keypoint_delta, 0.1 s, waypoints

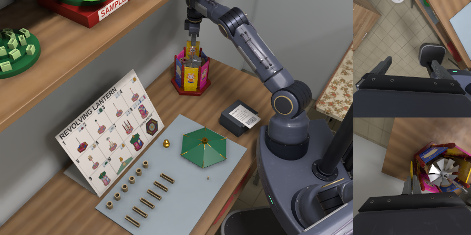R 93 1082 1400, 0 100 0, -8 0 -100, 3. L 199 883 222, 0 100 0, -15 0 99, 110. Base. Camera 1257, 1 76 65, 100 -1 0

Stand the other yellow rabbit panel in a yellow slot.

R500500490500500496500500504 L500500499501500501501501501 B500500500
